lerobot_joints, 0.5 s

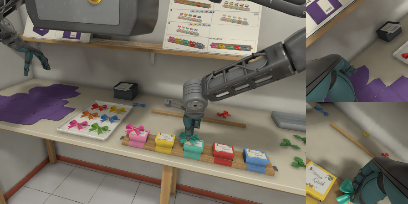R joints -47 77 -41 135 -40 -55 99, 130 -283 67, -5 -5 -100, 100 8 -6, 7, tips 15 36 125, 24 58 126, 6 58 125, -10 42 56. L joints -61 0 58 138 72 -63 -42, 145 475 207, 1 -1 -100, -100 2 -1, 96, tips 15 12 123, 21 -106 124, 4 -106 125, -13 -107 122. Torso joints 486. Base. Camera -491 -363 476, 85 32 -41, 37 -93 5
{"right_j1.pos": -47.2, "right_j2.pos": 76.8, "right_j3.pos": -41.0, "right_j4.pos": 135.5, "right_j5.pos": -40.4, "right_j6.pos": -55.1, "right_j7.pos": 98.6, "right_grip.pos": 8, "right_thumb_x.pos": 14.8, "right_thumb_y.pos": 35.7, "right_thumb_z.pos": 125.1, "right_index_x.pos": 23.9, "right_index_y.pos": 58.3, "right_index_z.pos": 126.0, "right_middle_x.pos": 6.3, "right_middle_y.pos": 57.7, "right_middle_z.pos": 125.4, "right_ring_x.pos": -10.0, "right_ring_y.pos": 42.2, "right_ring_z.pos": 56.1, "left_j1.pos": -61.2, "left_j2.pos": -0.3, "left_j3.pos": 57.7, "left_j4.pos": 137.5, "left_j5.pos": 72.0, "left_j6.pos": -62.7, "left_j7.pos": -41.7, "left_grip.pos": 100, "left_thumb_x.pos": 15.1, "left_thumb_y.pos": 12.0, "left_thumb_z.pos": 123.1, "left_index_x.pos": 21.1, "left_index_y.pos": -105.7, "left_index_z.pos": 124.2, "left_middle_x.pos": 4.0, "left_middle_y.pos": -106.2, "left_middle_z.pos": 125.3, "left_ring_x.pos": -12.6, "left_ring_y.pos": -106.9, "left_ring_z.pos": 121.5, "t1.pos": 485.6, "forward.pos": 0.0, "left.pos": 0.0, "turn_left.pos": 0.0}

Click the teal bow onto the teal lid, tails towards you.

{"right_j1.pos": -46.7, "right_j2.pos": 75.6, "right_j3.pos": -41.1, "right_j4.pos": 134.3, "right_j5.pos": -40.5, "right_j6.pos": -54.3, "right_j7.pos": 98.3, "right_grip.pos": 0, "right_thumb_x.pos": 17.0, "right_thumb_y.pos": 56.6, "right_thumb_z.pos": 117.3, "right_index_x.pos": 22.1, "right_index_y.pos": 48.1, "right_index_z.pos": 122.4, "right_middle_x.pos": 5.8, "right_middle_y.pos": 49.0, "right_middle_z.pos": 121.0, "right_ring_x.pos": -10.0, "right_ring_y.pos": 42.2, "right_ring_z.pos": 56.1, "left_j1.pos": -61.2, "left_j2.pos": -0.3, "left_j3.pos": 57.7, "left_j4.pos": 137.5, "left_j5.pos": 72.0, "left_j6.pos": -62.8, "left_j7.pos": -41.7, "left_grip.pos": 100, "left_thumb_x.pos": 15.0, "left_thumb_y.pos": 12.0, "left_thumb_z.pos": 123.1, "left_index_x.pos": 21.1, "left_index_y.pos": -105.6, "left_index_z.pos": 124.2, "left_middle_x.pos": 4.0, "left_middle_y.pos": -106.2, "left_middle_z.pos": 125.3, "left_ring_x.pos": -12.6, "left_ring_y.pos": -106.9, "left_ring_z.pos": 121.5, "t1.pos": 485.6, "forward.pos": 0.1, "left.pos": 0.0, "turn_left.pos": 0.0}
